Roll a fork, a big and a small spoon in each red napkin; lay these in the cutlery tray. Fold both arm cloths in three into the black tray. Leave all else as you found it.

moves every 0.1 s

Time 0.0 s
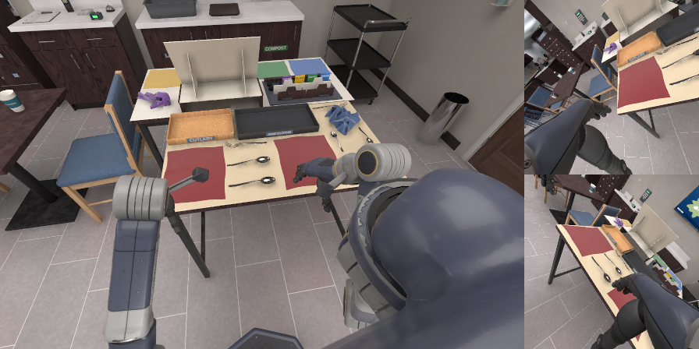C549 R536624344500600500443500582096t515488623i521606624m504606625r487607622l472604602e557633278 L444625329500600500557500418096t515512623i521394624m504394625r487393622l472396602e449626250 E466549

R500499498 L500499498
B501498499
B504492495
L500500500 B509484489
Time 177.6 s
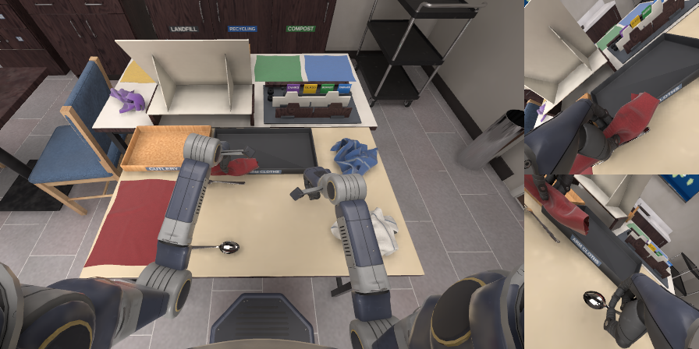C556 R540662344501600500481500598000t518538607i519551608m507545564r490542557l478541552e559634246 L473652361500600495501495400003t516461623i521443625m504445624r487447622l473445610e453631269 E500556

B501505500
B501504500
B501503500
hold
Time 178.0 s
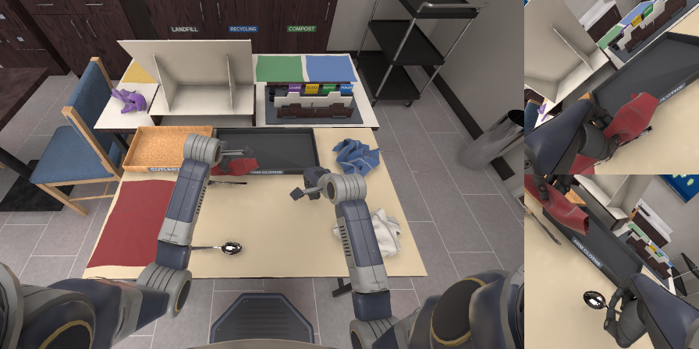C556 R540662344501600500481500598000t518538607i519551608m507545564r490542557l478541552e559634246 L473652361500600495501495400003t516461623i521443625m504445624r487447622l473445610e453631269 E500556

hold
B500501500
B500503500
B501505500
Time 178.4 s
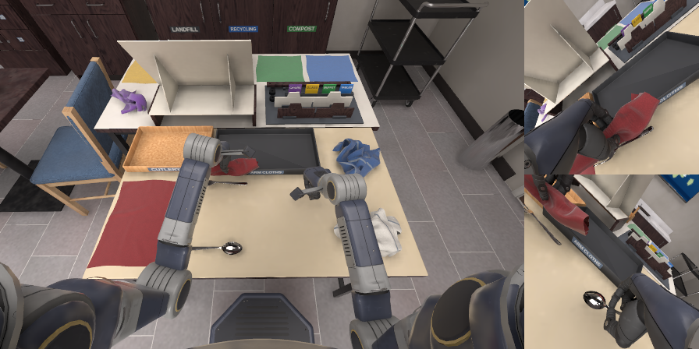C556 R540662344500600500481500598000t518538607i519551608m507545564r490542557l478541552e558634246 L473652361500600495501495400003t516461623i521443625m504445624r487447622l473445610e452631269 E500556

B501506500
B501507500
B501509500
B502509500
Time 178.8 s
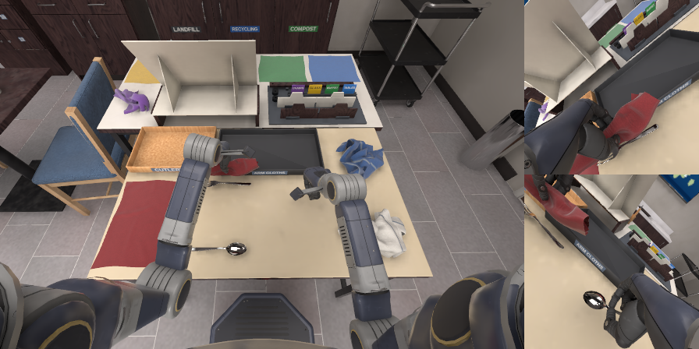C556 R540662344500600500481500598000t518538607i519551608m507545564r490542557l478541552e559634246 L473652361500600495501495400003t516461623i521443625m504445624r487447622l473445610e453631269 E500556

B502509500
B502510500
B502511500
B502510500
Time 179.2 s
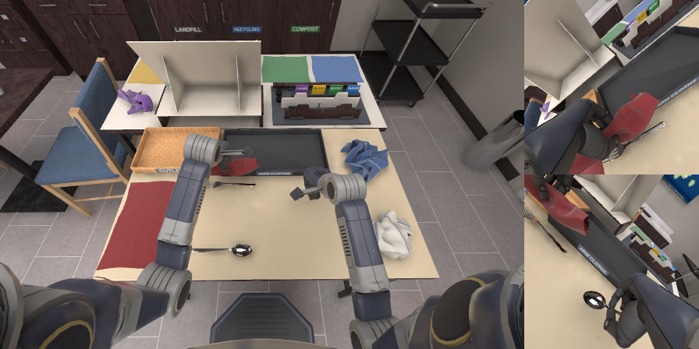C556 R540662344500600500481500598000t518538607i519551608m507545564r490542557l478541552e559634246 L473652361500600495501495400003t516461623i521443625m504445624r487447622l473445610e453631268 E500556

B501509500
B501509500
B502509500
B502508500
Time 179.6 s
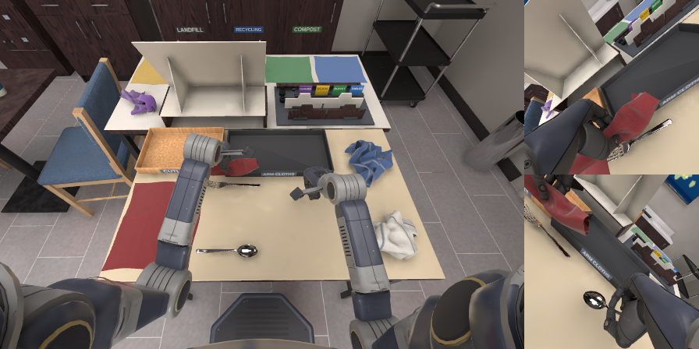C556 R540662345500600500481500598000t518538607i519551608m507545564r490542557l478541552e559634246 L473652361500600495501495400003t516461623i521443625m504445624r487447622l473445610e453631269 E500556

B501506500
B501505500
B501504500
hold
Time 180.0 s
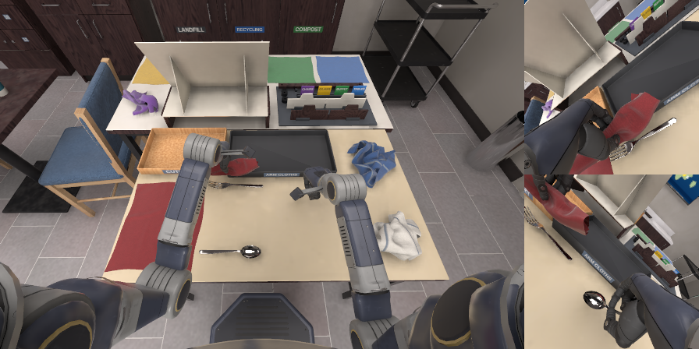C556 R540662344501600500481500598000t518538607i519551608m507545564r490542557l478541552e559634246 L473652361500600495501495400003t516461623i521443625m504445624r487447622l473445610e453631269 E500556

B500501500
hold
B500502500
B500504500
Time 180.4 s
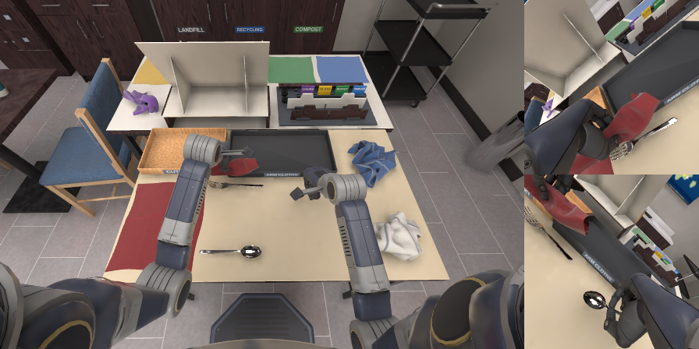C556 R540662344500600500481500598000t518538607i519551608m507545564r490542557l478541552e558634246 L473652361500600495501495400003t516461623i521443625m504445624r487447622l473445610e452631269 E500556

B501505500
B501506500
B502508500
B502509500
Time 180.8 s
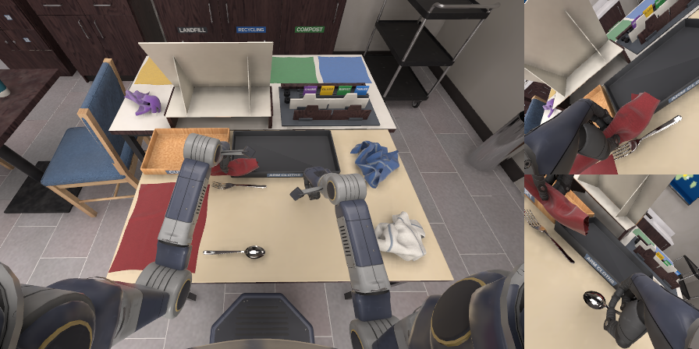C556 R540662345500600500481500598000t518538607i519551608m507545564r490542557l478541552e559634246 L473652361500600495501495400003t516461623i521443625m504445624r487447622l473445610e453631269 E500556

B502509500
B501509500
B501510500
B502510500
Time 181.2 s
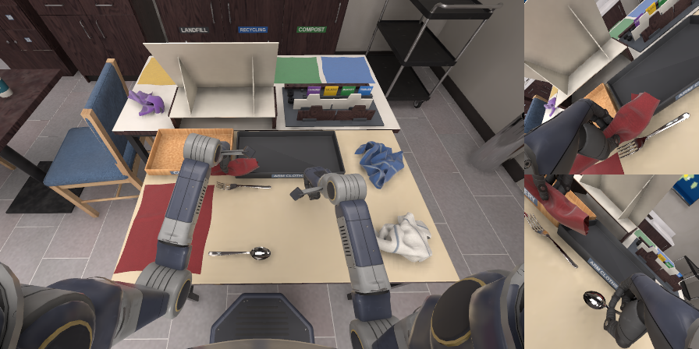C556 R540662344500600500481500598000t518538607i519551608m507545564r490542557l478541552e559634246 L473652361500600495501495400003t516461623i521443625m504445624r487447622l473445610e453631269 E500556

B502510500
B502510500
B502509500
B502508500
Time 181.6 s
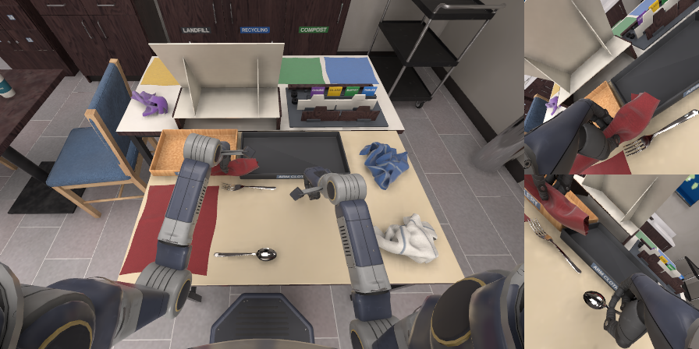C556 R540662344501600500481500598000t518538607i519551608m507545564r490542557l478541552e559634246 L473653361500600495501495400003t516461623i521443625m504445624r487447622l473445610e453631269 E500556

B501508500
B501507500
B501505500
B501504500
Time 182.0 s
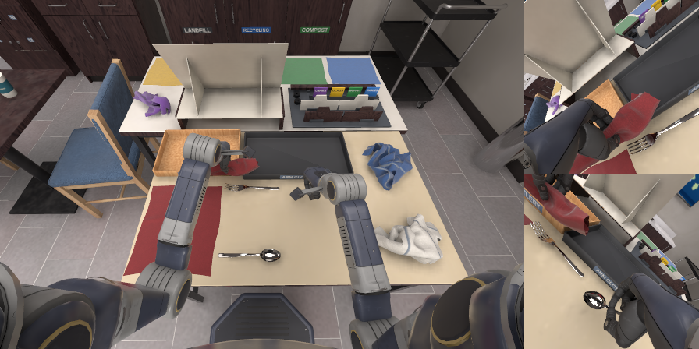C556 R540662344501600500481500598000t518538607i519551608m507545564r490542557l478541552e559634246 L473652361500600495501495400003t516461623i521443625m504445624r487447622l473445610e453631269 E500556

hold
hold
B500501500
B500502500
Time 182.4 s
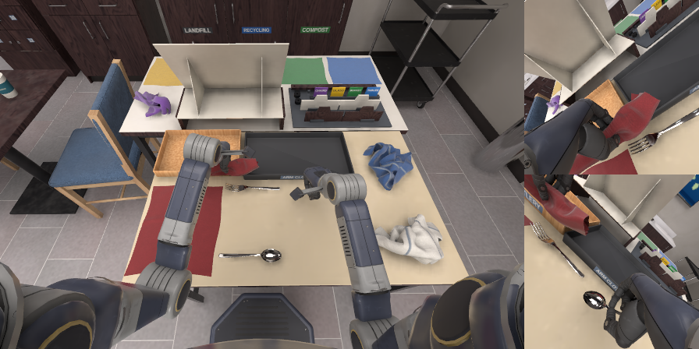C556 R540662344500600500481500598000t518538607i519551608m507545564r490542557l478541552e558634246 L473652361500600495501495400003t516461623i521443625m504445624r487447622l473445610e452631269 E500556

B500504500
B501505500
B501506500
B501507500
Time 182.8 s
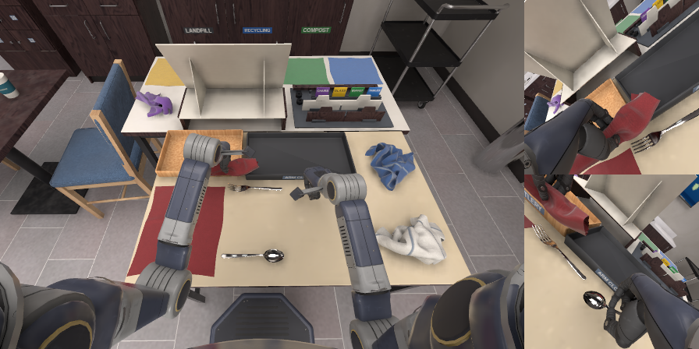C556 R540662345500600500481500598000t518538607i519551608m507545564r490542557l478541552e558634246 L473652361500600495501495400003t516461623i521443625m504445624r487447622l473445610e452631269 E500556

B502508500
B502509500
B502510500
B502510500
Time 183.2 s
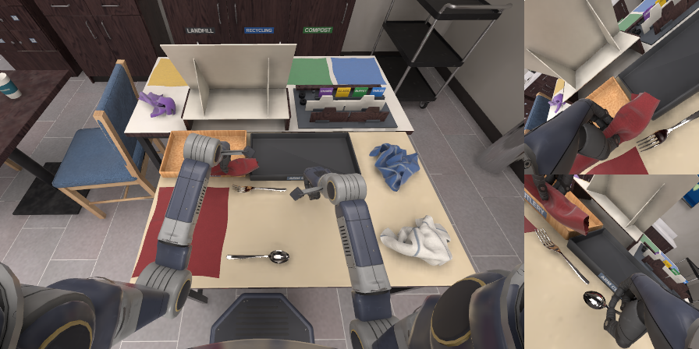C556 R540662344500600500481500598000t518538607i519551608m507545564r490542557l478541552e559634246 L473652361500600495501495400003t516461623i521443625m504445624r487447622l473445610e453631268 E500556

B502510500
B501510500
B501510500
B502509500
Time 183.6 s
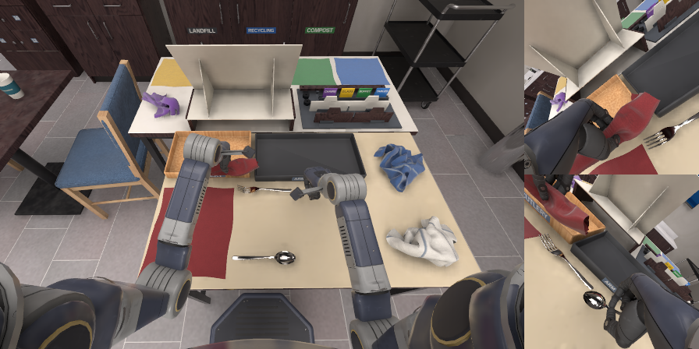C556 R540662344501600500481500598000t518538607i519551608m507545564r490542557l478541552e559634246 L473652361500600495501495400003t516461623i521443625m504445624r487447622l473445610e453631269 E500556

B502508500
B501507500
B501507500
B501505500
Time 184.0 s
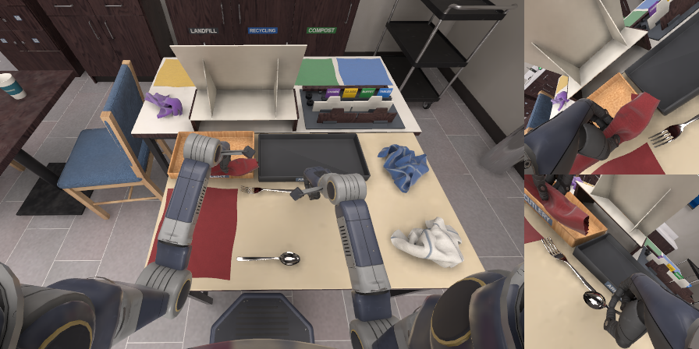C556 R540662344501600500481500598000t518538607i519551608m507545564r490542557l478541552e559634246 L473652361500600495501495400003t516461623i521443625m504445624r487447622l473445610e453631268 E500556

B501504500
hold
hold
B500501500
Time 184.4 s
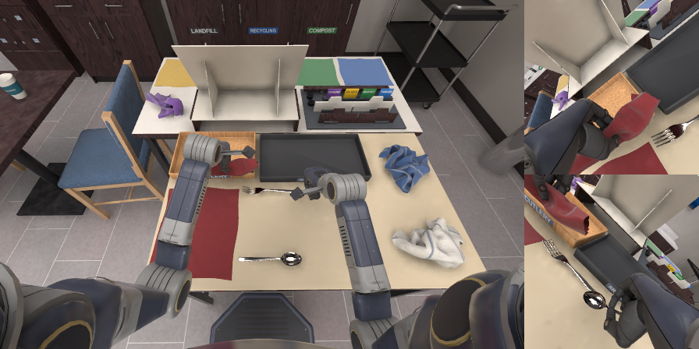C556 R540662344501600500481500598000t518538607i519551608m507545564r490542557l478541552e559634246 L473653361500600495501495400003t516461623i521443625m504445624r487447622l473445610e453631269 E500556

B500502500
B501504500
B501505500
B501507500
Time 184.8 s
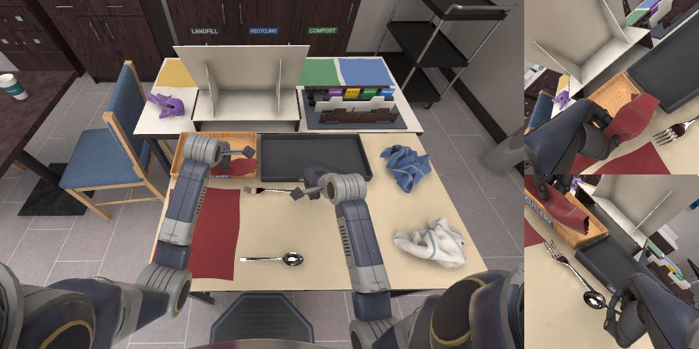C556 R540662344500600500481500598000t518538607i519551608m507545564r490542557l478541552e559634246 L473653361500600495501495400003t516461623i521443625m504445624r487447622l473445610e453631269 E500556

B501508500
B502509500
B502509500
B502510500
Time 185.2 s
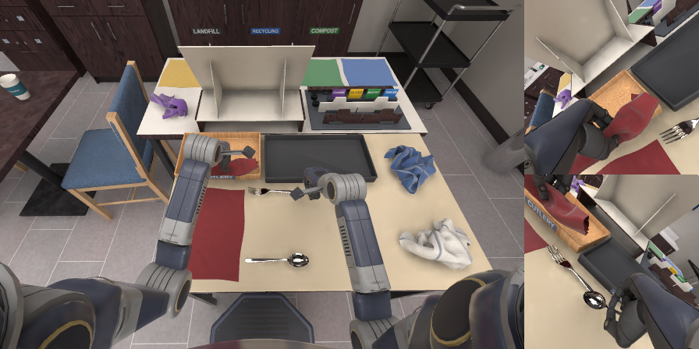C556 R540662345501600500481500598000t518538607i519551608m507545564r490542557l478541552e558634246 L473652361500600495501495400003t516461623i521443625m504445624r487447622l473445610e452631269 E500556

B501510500
B502510500
B502510500
B502509500
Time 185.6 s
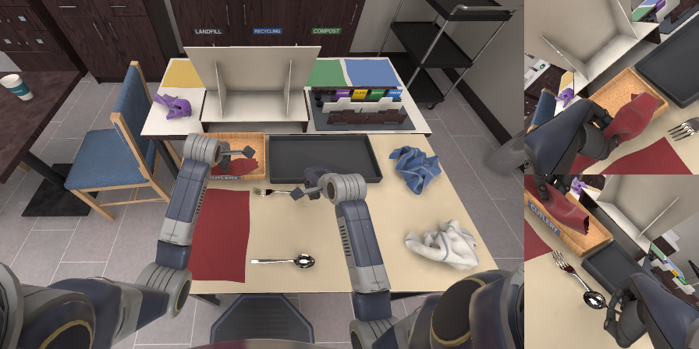C556 R540662344501600500481500598000t518538607i519551608m507545564r490542557l478541552e559634246 L473652361500600495501495400003t516461623i521443625m504445624r487447622l473445610e453631269 E500556

B501509500
B501508500
B501507500
B501505500
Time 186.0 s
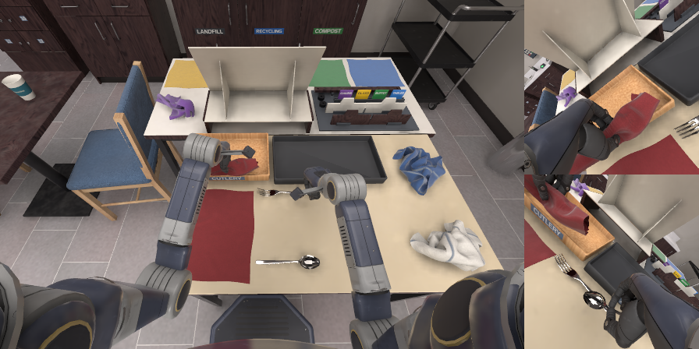C556 R540662344501600500481500598000t518538607i519551608m507545564r490542557l478541552e559634246 L473652361500600495501495400003t516461623i521443625m504445624r487447622l473445610e453631269 E500556

B501504500
B501503500
hold
B500502500
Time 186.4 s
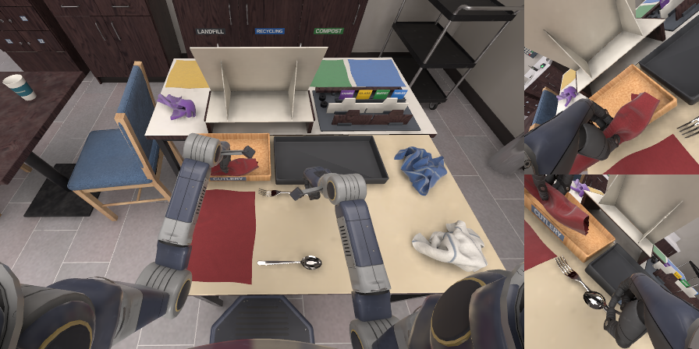C556 R540662344501600500481500598000t518538607i519551608m507545564r490542557l478541552e559634246 L473653361500600495501495400003t516461623i521443625m504445624r487447622l473445610e452631269 E500556

B500504500
B501506500
B501505500
hold
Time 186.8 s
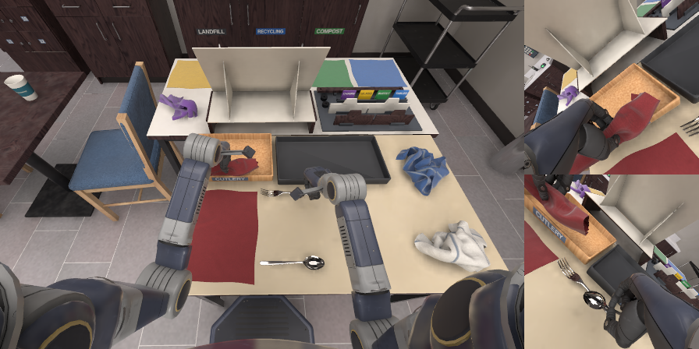C556 R540662344501600500481500598000t518538607i519551608m507545564r490542557l478541552e559634246 L473653361500600495501495400003t516461623i521443625m504445624r487447622l473445610e453631269 E500556

hold
hold
hold
hold
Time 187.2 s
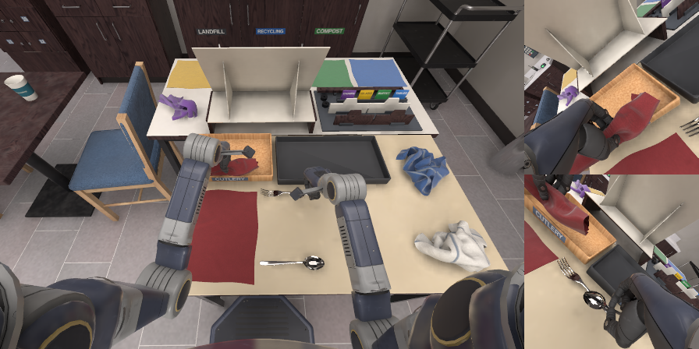C556 R540662344500600500481500598000t518538607i519551608m507545564r490542557l478541552e558634246 L473652361500600495501495400003t516461623i521443625m504445624r487447622l473445610e452631269 E500556

hold
hold
hold
hold
